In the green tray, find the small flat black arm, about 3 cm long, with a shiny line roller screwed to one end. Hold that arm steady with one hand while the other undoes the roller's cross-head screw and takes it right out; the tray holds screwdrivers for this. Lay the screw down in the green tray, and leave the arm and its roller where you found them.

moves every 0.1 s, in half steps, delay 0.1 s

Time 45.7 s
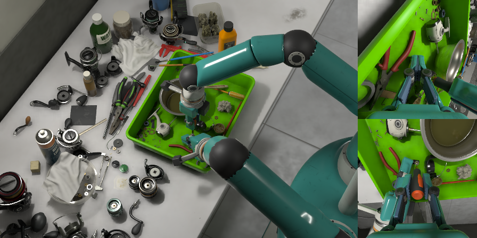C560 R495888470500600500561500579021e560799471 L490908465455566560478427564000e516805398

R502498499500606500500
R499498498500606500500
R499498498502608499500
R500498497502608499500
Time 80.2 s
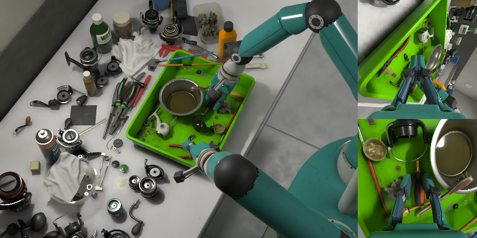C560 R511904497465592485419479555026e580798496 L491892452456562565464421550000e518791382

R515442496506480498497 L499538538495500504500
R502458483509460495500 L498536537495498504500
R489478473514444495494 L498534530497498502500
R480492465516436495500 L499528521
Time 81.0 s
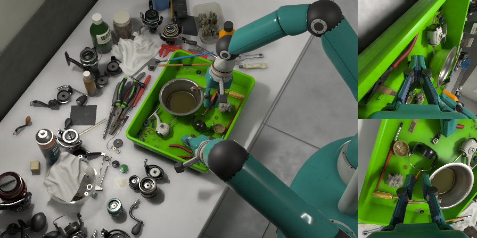C560 R509892488483597484403480486017e576793488 L490907464454563563465422552000e516805397

R475498458518428494500 L502506499
R477498460518430494497 L502504499
R475500461518434494496
R475508461514444495500 L502504499
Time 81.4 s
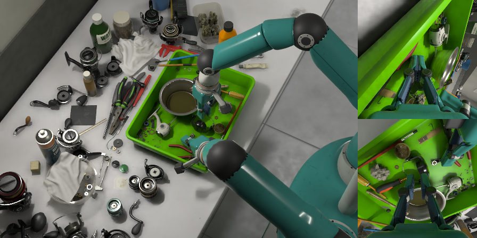C560 R503892479495600492425491435011e567796480 L490908464454562563466422552000e515806398

R476514463510456497500
R481524469506474498500
R486532475504490499500
R492534483 L502504499497500500500
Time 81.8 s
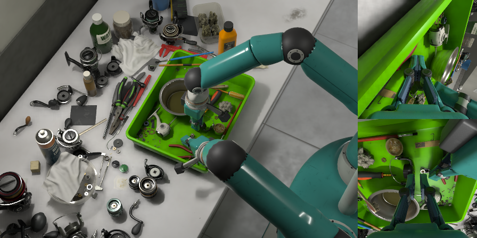C560 R498896471500600499451499413010e560801473 L490908464454562563466422552000e515806398

R497528492
R500520497498500501500
R500514500
R500506500500500500500
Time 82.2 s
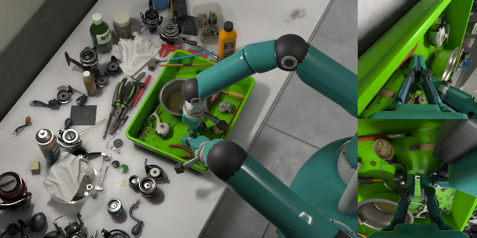C560 R497903469500600500452500412010e557805472 L490908464453562563466422552000e515806398

hold
hold
hold
R500500500
R498504501
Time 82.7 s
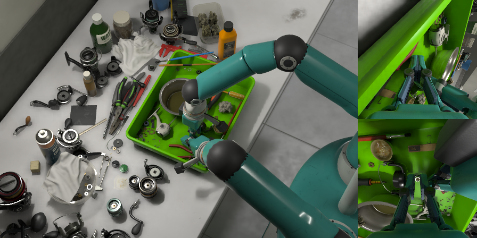C560 R497904469500600500452500412010e556805472 L490908464453562563466422552000e515806398

R498508501
R500508500
R500504500
R500502500
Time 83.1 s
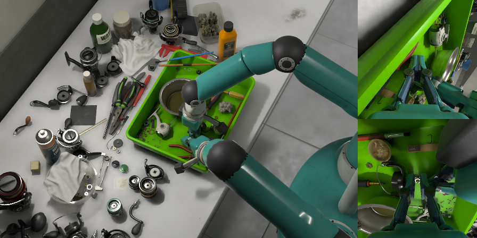C560 R496906469500600500452500412010e556807472 L490908464453562563466422552000e515806398

hold
hold
R500498500500500500490
hold
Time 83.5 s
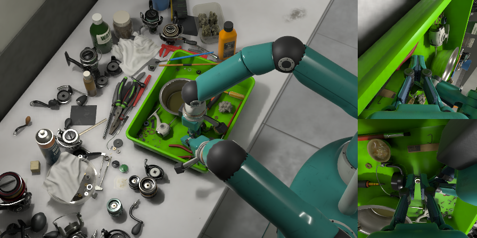C560 R496906469500600500452500412010e556807472 L490908464453562563466422552000e515806398

hold
hold
hold
hold
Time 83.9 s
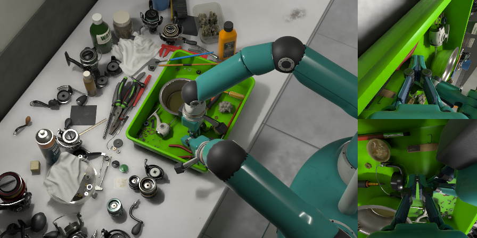C560 R496906469500600500452500412004e556807472 L490908464453562563466422552000e515806398

hold
R500494500
R500490500
R500486500
